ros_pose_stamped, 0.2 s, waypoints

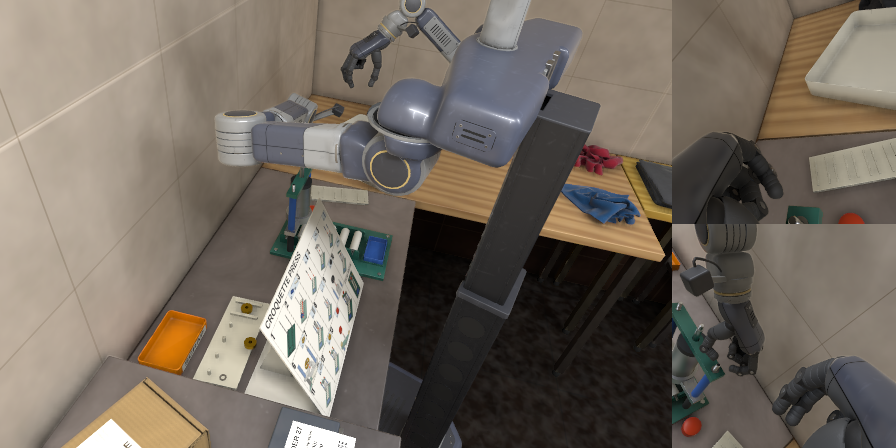R 422 -312 1238, 0 0 -100, 71 71 0, 42, tips 15 18 125, 24 76 125, 7 75 125, -10 41 66, -22 39 59. L 482 -153 1045, -16 -15 -98, -74 67 1, 14, tips 17 -26 106, 17 -67 107, 6 -44 74, -10 -41 66, -22 -39 59. Base. Camera -123 825 1744, 34 -69 -63, -85 -52 10
right_pose: {position: {x: 0.4220, y: -0.3116, z: 1.2383}, orientation: {x: -0.384, y: -0.923, z: -0.002, w: 0.002}}
right_gripper: {position: 0.0423}
right_thumb: {thumb_x: 0.0151, thumb_y: 0.0182, thumb_z: 0.1245}
right_index: {index_x: 0.0237, index_y: 0.0761, index_z: 0.1249}
right_middle: {middle_x: 0.0067, middle_y: 0.0750, middle_z: 0.1249}
right_ring: {ring_x: -0.0097, ring_y: 0.0406, ring_z: 0.0659}
right_little: {little_x: -0.0216, little_y: 0.0394, little_z: 0.0592}
left_pose: {position: {x: 0.4819, y: -0.1533, z: 1.0446}, orientation: {x: 0.405, y: -0.908, z: 0.039, w: 0.103}}
left_gripper: {position: 0.0143}
left_thumb: {thumb_x: 0.0172, thumb_y: -0.0261, thumb_z: 0.1064}
left_index: {index_x: 0.0174, index_y: -0.0670, index_z: 0.1074}
left_middle: {middle_x: 0.0065, middle_y: -0.0438, middle_z: 0.0740}
left_ring: {ring_x: -0.0098, ring_y: -0.0406, ring_z: 0.0661}
left_little: {little_x: -0.0216, little_y: -0.0387, little_z: 0.0592}
base: {forward: 0.0000, left: 0.0000, turn_left: 0.000}

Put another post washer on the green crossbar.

right_pose: {position: {x: 0.4217, y: -0.3115, z: 1.2384}, orientation: {x: -0.384, y: -0.923, z: -0.001, w: 0.001}}
right_gripper: {position: 0.0426}
right_thumb: {thumb_x: 0.0150, thumb_y: 0.0183, thumb_z: 0.1245}
right_index: {index_x: 0.0237, index_y: 0.0765, index_z: 0.1258}
right_middle: {middle_x: 0.0067, middle_y: 0.0751, middle_z: 0.1249}
right_ring: {ring_x: -0.0098, ring_y: 0.0402, ring_z: 0.0654}
right_little: {little_x: -0.0214, little_y: 0.0395, little_z: 0.0593}
left_pose: {position: {x: 0.4778, y: -0.1328, z: 1.0778}, orientation: {x: 0.404, y: -0.908, z: 0.039, w: 0.103}}
left_gripper: {position: 0.0147}
left_thumb: {thumb_x: 0.0171, thumb_y: -0.0264, thumb_z: 0.1060}
left_index: {index_x: 0.0173, index_y: -0.0675, index_z: 0.1074}
left_middle: {middle_x: 0.0066, middle_y: -0.0438, middle_z: 0.0746}
left_ring: {ring_x: -0.0098, ring_y: -0.0406, ring_z: 0.0664}
left_little: {little_x: -0.0214, little_y: -0.0387, little_z: 0.0593}
base: {forward: -0.0001, left: -0.0002, turn_left: 0.000}
